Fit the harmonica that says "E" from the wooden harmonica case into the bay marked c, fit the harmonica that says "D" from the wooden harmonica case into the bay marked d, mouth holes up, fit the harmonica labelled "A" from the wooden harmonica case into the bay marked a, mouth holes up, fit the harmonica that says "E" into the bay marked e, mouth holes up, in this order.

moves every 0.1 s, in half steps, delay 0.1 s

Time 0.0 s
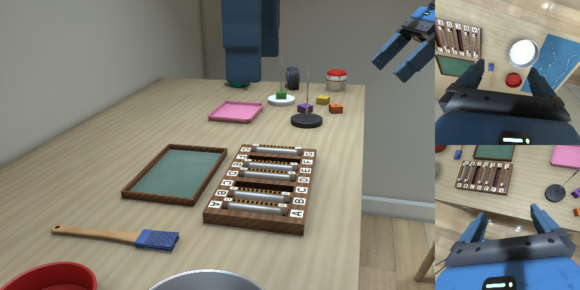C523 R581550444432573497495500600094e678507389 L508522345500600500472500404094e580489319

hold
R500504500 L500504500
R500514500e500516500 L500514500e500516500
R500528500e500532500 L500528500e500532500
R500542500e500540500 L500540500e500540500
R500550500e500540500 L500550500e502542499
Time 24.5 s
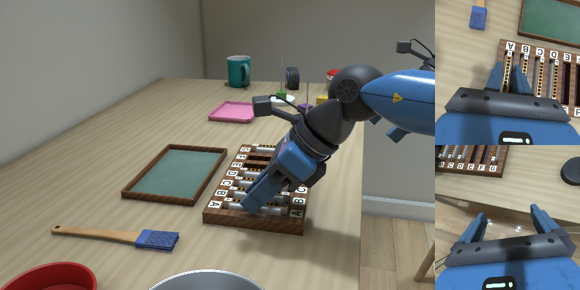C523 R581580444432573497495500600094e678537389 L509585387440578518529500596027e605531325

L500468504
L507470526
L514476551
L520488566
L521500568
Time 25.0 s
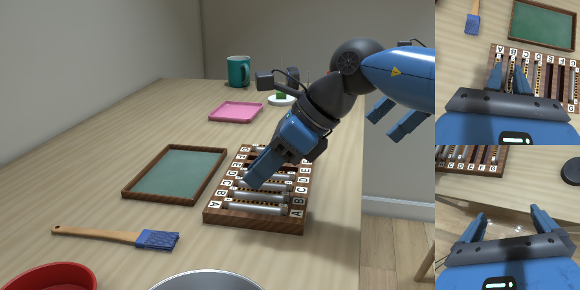C523 R581580444432573497495500600094e678537389 L511578395440578518529500596027e604530328

L514510551
L508512532
L505510513
L502506504
hold
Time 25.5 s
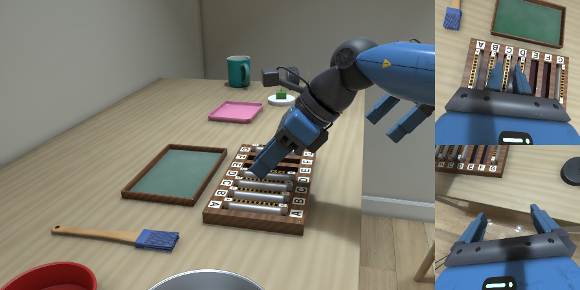C523 R581580444432573497495500600094e678537389 L514580405440578518529500596027e602526335

hold
L502508499
L502518499
L500522500
L500520500
L500514500
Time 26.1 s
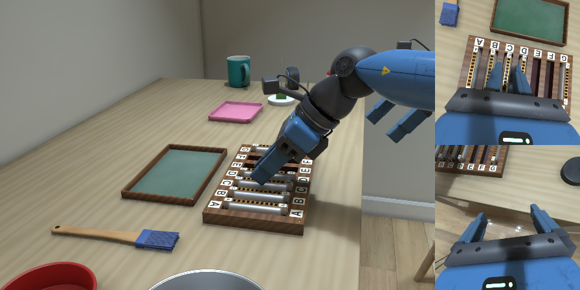C523 R581580444432573497495500600094e678537389 L514583405440578518529500596027e602526336

L500506500
L500502500
hold
hold
L500498500502502499474
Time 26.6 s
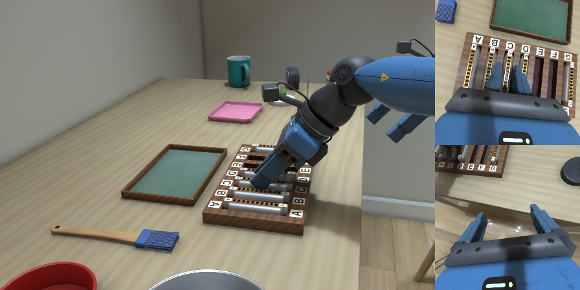C523 R581580444432573497495500600094e678537389 L514586405440578518529500596027e602526336

hold
L500500500500500500500
hold
hold
hold
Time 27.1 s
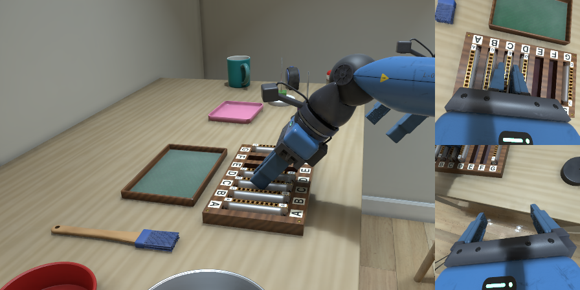C523 R581580444432573497495500600094e678537389 L514586405440578518529500596018e602526336

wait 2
L500494500
L500486500
L502474499
L502464499
L503454510
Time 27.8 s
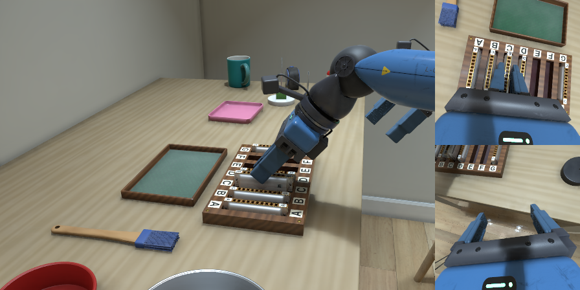C523 R581580444432573497495500600094e678537389 L514583405440578519529500596018e602526335

L507454526499500498500
L513468550498500496500
L520486569497500495500
L520508566
L516522550500500496500
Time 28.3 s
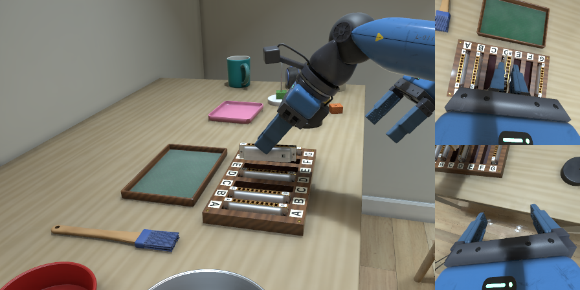C523 R581580444432573497495500600094e678537389 L517574415442580517529500596018e600522342

L511528528
L504524511
L501514502
L500506500
hold
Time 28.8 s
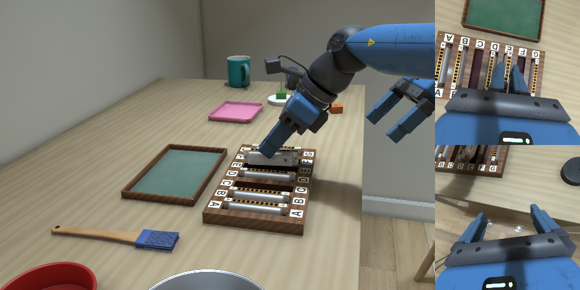C523 R581580444432573497495500600094e678537389 L519580423444581517529500596018e598516349

hold
hold
L501504497
L501508497
L499512498
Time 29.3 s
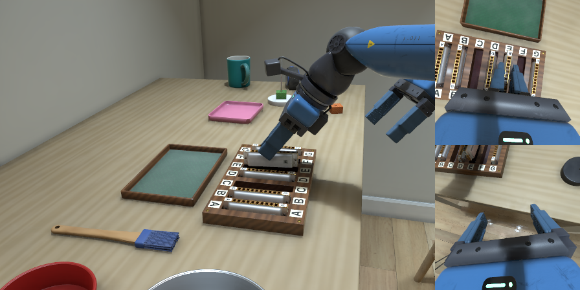C523 R581580444432573497495500600094e678537389 L520581423444581517529500596018e598516349

L498512501
L498514501502500504500
L501514502502500508500
L504512500501500506500
L502508499502500504500
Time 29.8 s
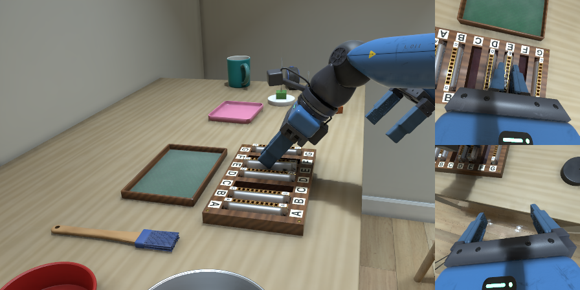C523 R581580444432573497495500600094e678537389 L519585423441579518529500596018e598515350

hold
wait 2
L500500500500500500510
L502500499500500500509
hold
L500500500
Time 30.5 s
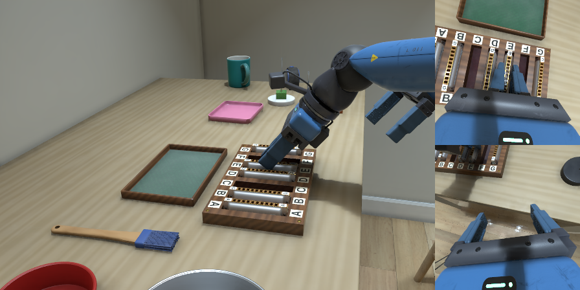C523 R581580444432573497495500600094e678537389 L519586423440578519529499596018e599516350

hold
hold
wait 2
L500492500
L500482500
L502474499
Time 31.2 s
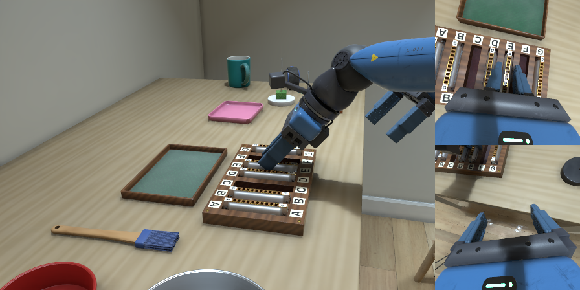C523 R581580444432573497495500600094e678537389 L519585423440578519529499596027e599516350

L502464499
L505442493
L513422482
L522412470
L531414460
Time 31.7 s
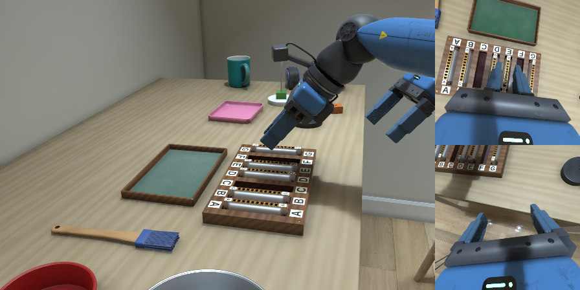C523 R581580444432573497495500600094e678537389 L521572421440578519529499596027e602521345

L527434462
L520456471
L510478485498500501500
hold
hold
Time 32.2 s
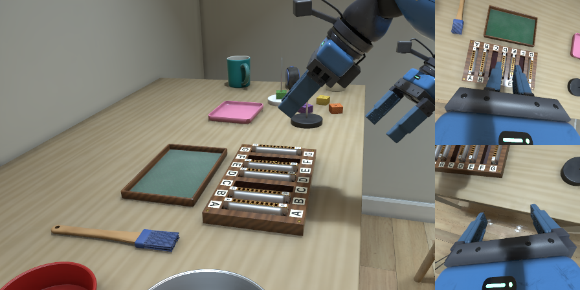C523 R581580444431573497495500600094e678537389 L527556413440578519529500596027e607527338

hold
hold
hold
hold
hold
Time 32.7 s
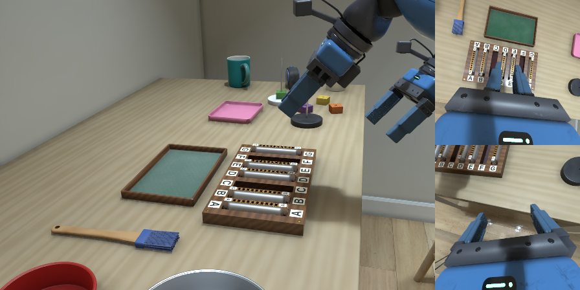C523 R581580444432573497495500600094e678537389 L527556413440578518529500596027e607527338

hold
hold
hold
hold
hold
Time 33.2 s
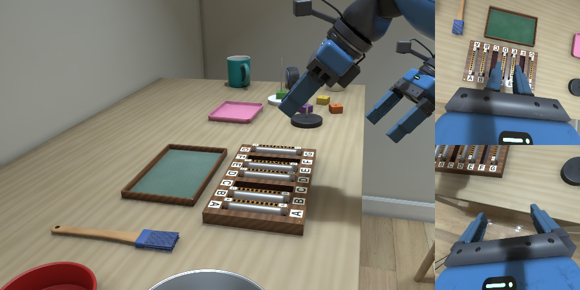C523 R581580444432573497495500600094e678537389 L527556413440578518529500596027e607527338

done
